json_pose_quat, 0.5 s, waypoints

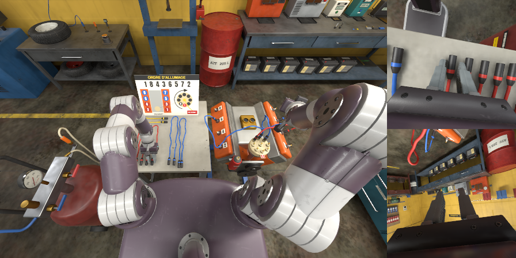R 444 -427 1273, 73 -46 -51, 53 85 0, 30. L 335 257 878, -42 0 -91, 0 100 0, 25. Base. Head 0 57. Camera 12 0 1743, 54 0 -84, 0 -100 0
{"right": {"position": [0.444, -0.427, 1.273], "rotation": [0.477, 0.240, 0.834, -0.136], "gripper": 0.030}, "left": {"position": [0.335, 0.257, 0.878], "rotation": [0.217, -0.001, -0.976, -0.002], "gripper": 0.025}, "base": [0.000, 0.000, 0.000], "head": [0.001, 0.999]}

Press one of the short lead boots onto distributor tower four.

{"left": {"position": [0.335, 0.257, 0.877], "rotation": [0.216, -0.001, -0.976, -0.002], "gripper": 0.000}}
